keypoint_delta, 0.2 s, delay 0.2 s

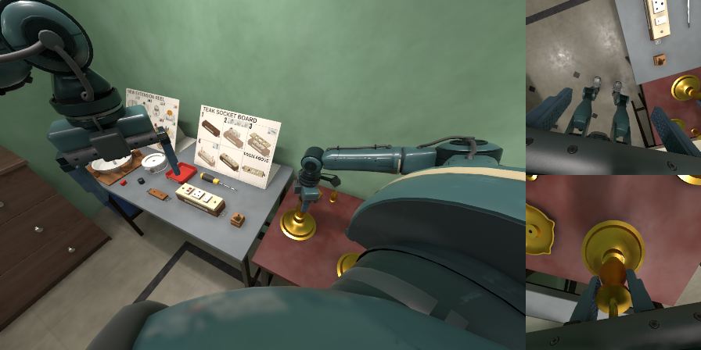R 148 534 415, 0 100 0, 6 0 -100, 35. L -222 230 234, 0 100 0, 84 0 54, 110. Base. Camera 673, 0 68 73, 100 0 0

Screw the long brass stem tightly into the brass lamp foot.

R500500500498500540502500458 L500500500
